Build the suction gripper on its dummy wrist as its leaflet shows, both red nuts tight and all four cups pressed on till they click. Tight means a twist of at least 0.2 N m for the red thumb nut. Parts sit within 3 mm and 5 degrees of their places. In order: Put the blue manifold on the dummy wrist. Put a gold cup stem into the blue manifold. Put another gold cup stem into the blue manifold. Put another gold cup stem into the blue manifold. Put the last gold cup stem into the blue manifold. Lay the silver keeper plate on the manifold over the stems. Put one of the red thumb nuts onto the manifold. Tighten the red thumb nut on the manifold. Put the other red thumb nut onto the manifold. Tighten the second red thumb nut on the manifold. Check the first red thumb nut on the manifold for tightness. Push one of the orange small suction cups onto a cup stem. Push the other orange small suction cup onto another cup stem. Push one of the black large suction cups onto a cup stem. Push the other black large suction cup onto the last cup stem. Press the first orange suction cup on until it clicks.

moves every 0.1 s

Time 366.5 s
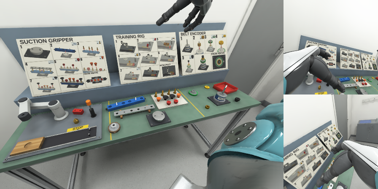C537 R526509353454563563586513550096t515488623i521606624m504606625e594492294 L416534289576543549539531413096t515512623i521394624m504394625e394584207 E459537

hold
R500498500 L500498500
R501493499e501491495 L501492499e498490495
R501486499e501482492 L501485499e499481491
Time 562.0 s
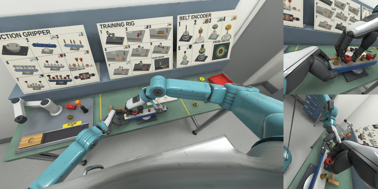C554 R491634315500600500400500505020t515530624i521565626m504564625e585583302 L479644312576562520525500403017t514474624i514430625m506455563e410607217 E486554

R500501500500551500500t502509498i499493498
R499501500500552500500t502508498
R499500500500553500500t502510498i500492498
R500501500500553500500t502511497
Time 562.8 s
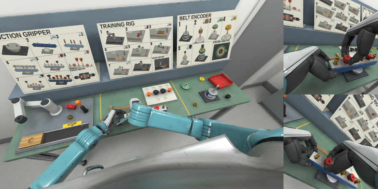C554 R491634315499600500495500600021t515529624i522565626m504564625e563606280 L479644312576562520525500403017t514474624i514430625m506455563e410607217 E486554

R500500500500510498500
hold
R500500500
R500500500500499500500t501508498i499494498
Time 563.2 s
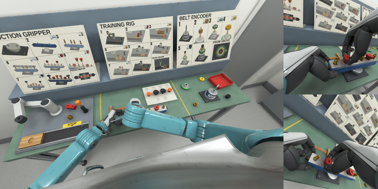C554 R491634315500600500504500600021t515529624i522565626m504564625e560606280 L479644312576562520525500403017t514474624i514430625m506455563e410607217 E486554

R500500500500492500500t501503499i500498499m500499500
R500500500500482500500t500499500i500501500m500501500
R500500500500468500500t500499500i500501500m500502500
R500501500500455500500t499499500i500502500m500503500e543481521
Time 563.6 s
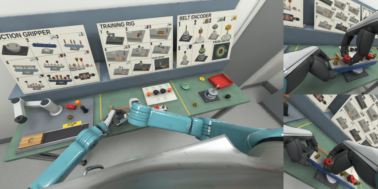C554 R491634315500600500477500597024t516527625i522566625m504565625e567605283 L479644312576562520525500403017t514474624i514430625m506455563e410607217 E486554

R501501500499448500500t499498500i500503500m500503500
R501500499499447500500t499497500i500503500
R500499499499447500500
R500500500499447501500m500501500
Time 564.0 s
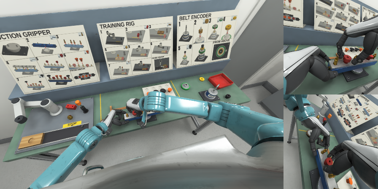C554 R491635315501600501415501553029t515525625i522569625m504568625e583592294 L478644312576562520525500403017t514474624i514430625m506455563e410607217 E486554

R501500501499448501500
R501499501499449501500m500501500
R500499501499450500500
R499499501499450500500
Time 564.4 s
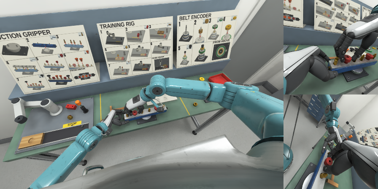C554 R491635315501600501402501480030t515524625i522570625m504569625e583580306 L479644312576562520525500403017t514474624i514431625m506455563e410607217 E486554

R499499500499449500500
R499500499499448500500 Lt504465486
R499501497499447500500i499499500m501503501
R499500499499446499500m500504501
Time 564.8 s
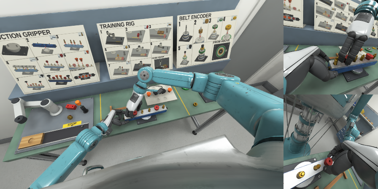C554 R491635315499600501443500418030t515524625i522570625m504568625e567576312 L478644312576562520525500403017t515475624i514431625m506455563e410607217 E486554

R499499500500446499500m500501501
R499499500500447499500
R500500499500451499500
R500500500501457499500
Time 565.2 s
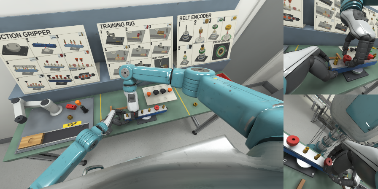C554 R491634315499600500517500401031t515524625i521569625m504570626e547572314 L479644312576562520525500403017t515475624i514431625m506455563e410607217 E486554

R500500500501471499500
R500500500500488499500
R500500500500497499500
hold
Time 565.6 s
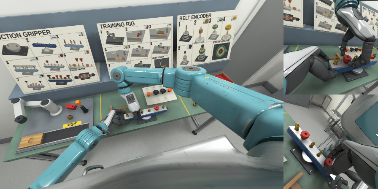C554 R491634315500600500542500409031t515524625i521569625m504570626e541571314 L479644312576562520525500403017t515475624i514431625m506455563e410607217 E486554

Rt500502500i500499500m500498500
R500500500500501500500t500506500i500495500m500494500e500497502
hold
R500500500500502500500t500503499i500498499m500498499
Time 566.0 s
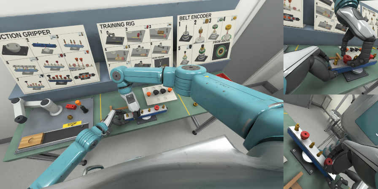C554 R491634315500600500541500409023t515528625i521566626m504565626e541570314 L479644312576562520525500403017t515475624i514431625m506455563e410607217 E486554

R500500500500503500500t501510497i500494498m500497498
R500500500500509500500t502517495i500490497m500495498
R500500499500518500500t502521493i500487496m500494497
R500500499500531500500t502522492i499485495m500493497
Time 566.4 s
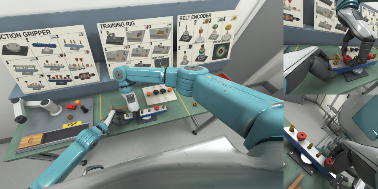C554 R491634315500600500528500404020t515530624i521565625m504564625e544571314 L479644312576562520525500403017t515475624i514431625m506455563e410607217 E486554

R500500499500543500500t503521493i499487496
R500500499500550500500m501494498e546509499
R500500499500552501500t502520493
R500500499500552501500t502518495i499488497m501495499
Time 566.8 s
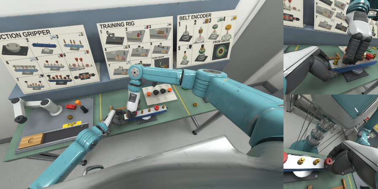C554 R491634315500600501459501409020t515530624i521564625m504564624e562575313 L478644312576562520525500403017t515475624i514431625m506455563e410607217 E486554

R500500500500551500500t502517495i499489497
R500500500500551500500t502516495i499490497m500496499
R500501500500552501500t502515496i499491497
R500501500500551501500t503513497i499492498m500497499
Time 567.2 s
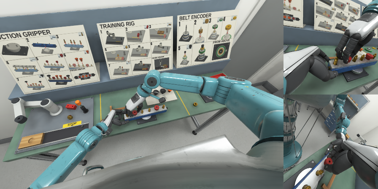C554 R491634315501600501407501463020t514530624i521565625m504564625e580578308 L478644312576562520525500403017t515475624i514431625m506455563e410607217 E486554

R499500499499550501500t503512497e520520477
R499501500499550500500
R500501500500552500500t502511497i499493498m500497499
R499501500500552500500t502510497
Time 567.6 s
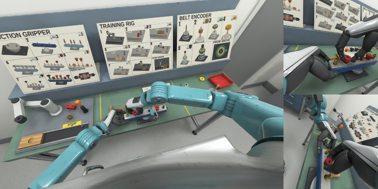C554 R491634315500600500407500536020t515529624i521565625m504564625e585588297 L479644312576562520525500403017t515475624i514431625m506455563e410607217 E486554

R499501500500552500500i499494498m500498499
R500501500501553500500
R500501500501553499500
R500501501500550499500t502512497i500492498m500497499
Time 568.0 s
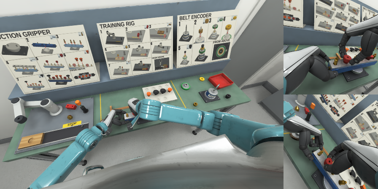C554 R491634315499600500459499591021t515529624i521565625m504564625e573602285 L479644312576562520525500403017t515475624i514431625m506455563e410607217 E486554

R500501500500545499500t502514496i500490497m500496499e455515482
R500500500500531499500t502515496
R500500500500514499500e485501499
hold
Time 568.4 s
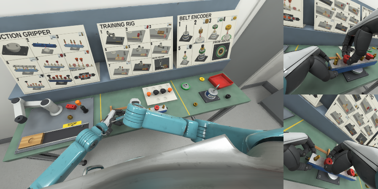C554 R491634315499600500504500600020t515529624i522565625m504564625e560606280 L479644312576562520525500403017t515475624i514431625m506455563e410607217 E486554

Rt502514496
Rt502513497i499492498m500497499
Rt501506498i499496499m500499499
R500500500500499499500t500499500i500501500m500501500
R500500500500494499500
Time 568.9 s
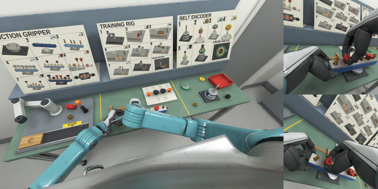C554 R491634315500600500503500600022t515528624i521565625m504564625e560606281 L479644312576562520525500403017t515475624i514431625m506455563e410607217 E486554

R500500500500486500500t500499500i500502500m500502500
R501501500500473500500t500498500i500502500m500502500
R501501500500459500500t500497500i500503500m500504500
R500500500499450500500t500497500m500503500e545475524
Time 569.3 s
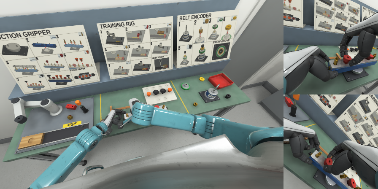C554 R491635315501600501465499594027t515526624i521568625m504567625e571603285 L479644312576562520525500403017t515475624i514431625m506455563e410607217 E486554

R500500499499448500500i500501500m500503500
R501499500499455501500
R501499500499465501500
R500499500500478501500i500501500
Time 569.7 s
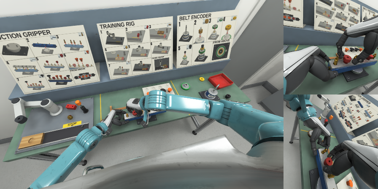C554 R491635315501600501415500553030t515524624i522569625m504569625e584592295 L478644312576562520525500403017t515475624i514431625m506455563e410607217 E486554

R500500500500491501500
hold
hold
hold
Rt500505500i500496500m500495500
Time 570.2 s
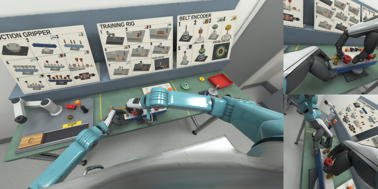C554 R491635315500600501411499546031t515524624i522570625m504570625e585590296 L479644312576562520525500403017t515475624i514431625m506455563e410607217 E486554

hold
R499500500i500496500
Rt500504500i500495500m500495500
Rt500499500
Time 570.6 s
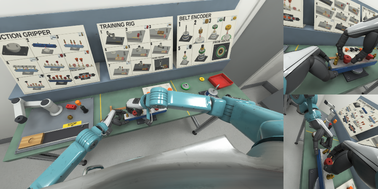C554 R491635315500600501411500546023t515527625i522566625m504564625e585590296 L479644312576562520525500403017t515475624i514431625m506455563e410607217 E486554

R500500500500502500500t500501500i499500500m501500500
R500500500500514500500t501515496i499492497m501497498
R500501499500528500500t503528490i499484494m501493496e488517488
R500500499500534500500t504534486i499479492m500490496
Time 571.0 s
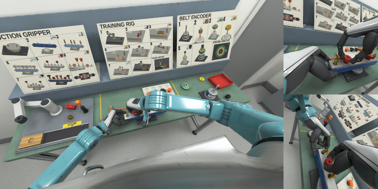C554 R491635315500600500423500563020t514529624i521564625m504564625e582594293 L478644312576562520525500403017t515475624i514431625m506455563e410607217 E486554

R500500500500535500500t505533486i499479492m500489496
R499500501500535500500t505533486i498478491m500488495
R500499501500535499500t505532487i498479492
R500499500500535499500t506531487i498480492m501490496
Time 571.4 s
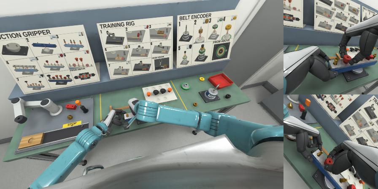C554 R490635315500600500464500593019t514530624i520564625m503563625e571602286 L479644312576562520525500403017t515475624i514431625m506455563e410607217 E486554

R500500500501532500500t505529488i500481493
R501500500501520500500t505527490i500483494m501491497
Rt506526491i499484495e493500500
Rt507524491i498485495m500491496
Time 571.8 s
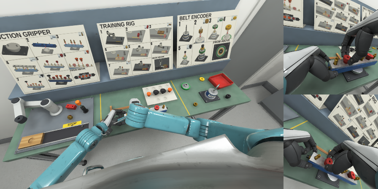C554 R491635315499600500495500600019t512530624i522564625m504564625e563606281 L479644312576562520525500403017t515475624i514431625m506455563e410607217 E486554

Rt507523492i498486495
Rt505517495i499489497m500494498
Rt501506499i500496499m500498500
Rt499500500i501500500m500501501
R500500500t500499500i500501500m501502500
R500500500500499500500t500499500i500502500m501503500
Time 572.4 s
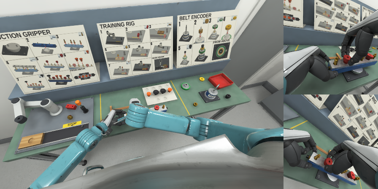C554 R491635315500600501495499600022t512528624i523565626m504564626e563605282 L479644312576562520525500403017t515475624i514431625m506455563e410607217 E486554

R500500500500492500500t500498500i499502500m500503500
R500500500500484500500t500495500i499505500m500505500
R500500500500479500500t502495500
R500500500500477500500t502497500i500502500
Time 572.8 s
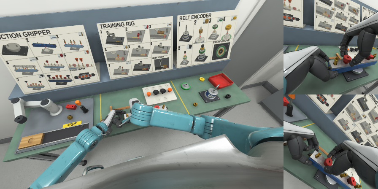C554 R491635315500600501475499597031t513524624i521570626m504569625e568604284 L479644312576562520525500403017t515475624i514431625m506455563e410607217 E486554

R501499499499476500500t502500500
R501499499499477500500i500499500e522486513
R500500500500485500500
hold
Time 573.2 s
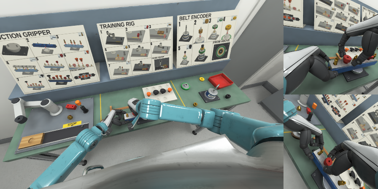C554 R491635315500600501446500584032t514524624i521570626m504570625e576599289 L478644312576562520525500403017t515475624i514431625m506455563e410607217 E486554

hold
hold
R499500500t501503500i500496500m500497500
R498500499t501505500i500494500m500495500
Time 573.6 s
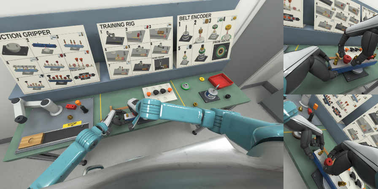C554 R490635315500600500446500584029t515525624i521568626m504569625e576599289 L479644312576562520525500403017t515475624i514431625m506455563e410607217 E486554

Ri500494500m500495500
Rt500505500i500494500m500495500
Rt500501500i500498500m500499500
R500500500500503500500t501512497i499491497m500496498
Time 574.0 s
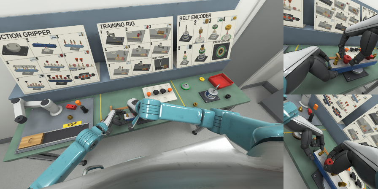C554 R490635315500600500446500584023t515528625i522564626m504565626e576599289 L479644312576562520525500403017t515475624i514431625m506455563e410607217 E486554

R500500500500515500500t502523492i499484494m500493497
R500500500500527500500t503528489i499481492m500491496
R500500501500533500500
R500500501500532500500t506528489i498482493m501490496
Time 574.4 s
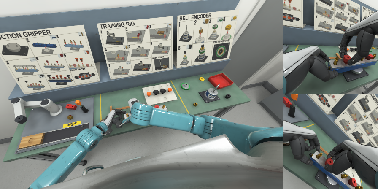C554 R490635315500600500483500598018t513531624i523561625m504566625e567604284 L479644312576562520525500403017t515475624i514431625m506455563e410607217 E486554

R501499501501521500500t506527490
Rt507526490i498484494
Rt508525490i498485494
R502500500500500499500t508524491i498486495
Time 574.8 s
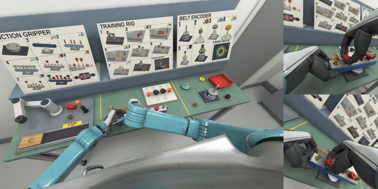C554 R490635315499600500495500600018t512531624i523561625m505566625e562606281 L479644312576562520525500403017t515475624i514431625m506455563e410607217 E486554

Rt508523492i497487495m500490496
Rt506517494i498490496m500492497
Rt502506499i500496499m500497499
Rt500499500i501500500m500501500
Rt500499500i500501500m500501500
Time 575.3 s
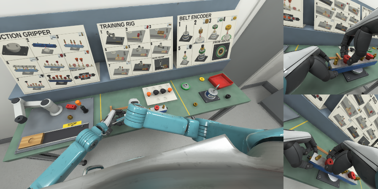C554 R490635315500600500495500600021t512529624i523562625m505567625e562606281 L479644312576562520525500403017t515475624i514431625m506455563e410607217 E486554

R501500501500498500500t500499500i500502500m500502500
R501500500500491500500t500498500m500502500e511496507
R501500500500483500500t500495500i500505500m500504500
R502500500500474500500t502495500i499506500m500502500
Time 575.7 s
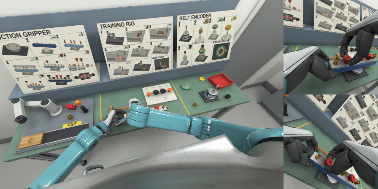C554 R490635315500600500483500598026t512526624i523565625m505569626e566604283 L479644312576562520525500403017t515475624i514431625m506455563e410607217 E486554

R501499500500468500500t502497500i498505500
R501499500500466500500t502499500
R501500500499466500500i499500500m499499500
R501500500499468500500e525479518
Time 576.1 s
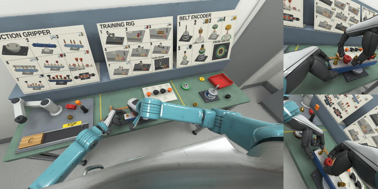C554 R491635315501600500439500579032t514523624i521570625m505570626e578598289 L479644312576562520525500403017t515475624i514431625m506455563e410607217 E486554

R500499500500473501500t501500500
R500499500500484501500
hold
hold
